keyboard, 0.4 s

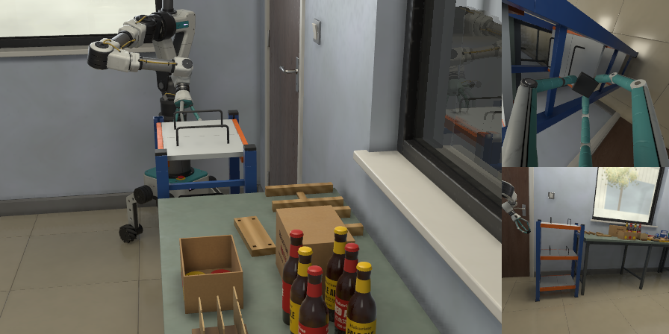R -279 835 2713, 10 76 -64, 13 62 77, 40, tips 0 -24 198, 23 15 199, -24 15 199. Base. Camera 1620, 0 34 94, 100 1 0

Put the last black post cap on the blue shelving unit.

> a35 r85 s21 i4 q4 j3 x15
